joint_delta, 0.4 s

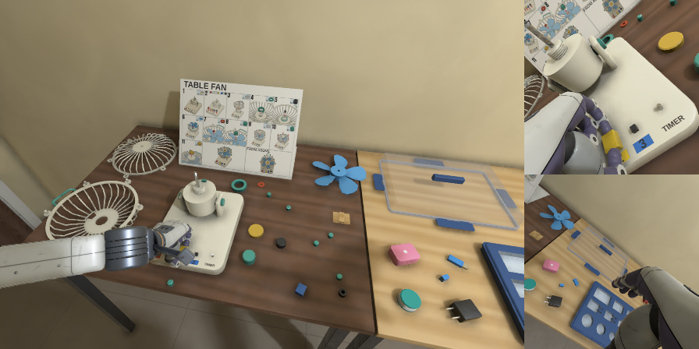R joints 96 116 -50 128 -72 91 -164, 277 -451 425, 0 0 -100, 100 0 0, 96, tips 15 -12 123, 21 106 124, 4 106 125, -13 107 122, -28 104 102. L joints 39 72 -74 126 20 -55 72, 432 274 31, 1 -1 -100, -100 4 -1, 11, tips 17 -29 106, 18 -64 108, 7 -45 63, -10 -43 56, -22 -42 51. Torso joints 683. Base. Head 10 44. Camera 128 14 639, 71 13 -69, 17 -98 0

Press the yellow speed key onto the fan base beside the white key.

R501500502499501502499500 L504504503508512493494489t501484493i503517491m500500500r500501500l501500500 B500500500
